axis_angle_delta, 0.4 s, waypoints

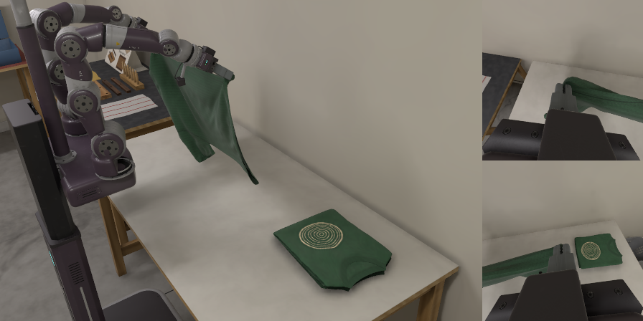R 445 -295 607, 79 -14 -60, -7 -99 14, 3. L 447 288 599, 78 14 -61, 6 -99 -14, 2. Base. Camera -288 -1581 1137, 44 75 -50, 84 -54 -6

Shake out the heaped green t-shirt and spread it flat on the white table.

right position: 7.6 -0.2 -4.1; rotation: -0.04 1.00 -0.05 1.2; gripper: 0.2
left position: 7.5 0.0 -4.2; rotation: 0.05 0.99 0.10 1.1; gripper: 0.0
base: 0.0 0.0 0.0
